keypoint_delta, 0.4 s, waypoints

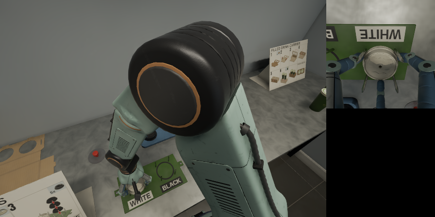R -119 650 211, 1 100 -1, -100 1 9, 80, tips 0 -48 146, 41 24 146, -42 24 146. Base. Camera 685, 0 71 70, 100 0 0

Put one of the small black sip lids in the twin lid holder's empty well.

R501434509505501499496501500t500500500i501500500m500500500 B500500500
